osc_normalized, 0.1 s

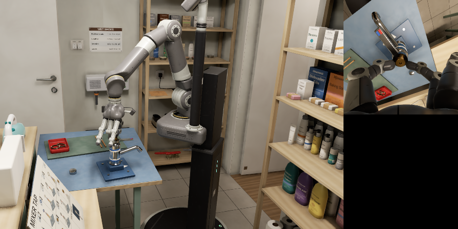R 266 401 185, -1 4 -100, -19 98 4, 25, tips 0 -26 158, 30 124 158, 0 23 161, -30 125 157. Base. Camera -563 1661 834, 37 -87 -33, -91 -40 5

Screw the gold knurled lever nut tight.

[0.000, -0.006, -0.001, 0.001, 0.000, 0.298, 0.67, 0.000, 0.000, 0.000, 0.000, 0.000, 0.000, 0.000, 0.000, 0.000, 0.000, 0.000, 0.000, 0.000, 0.000, 0.000]
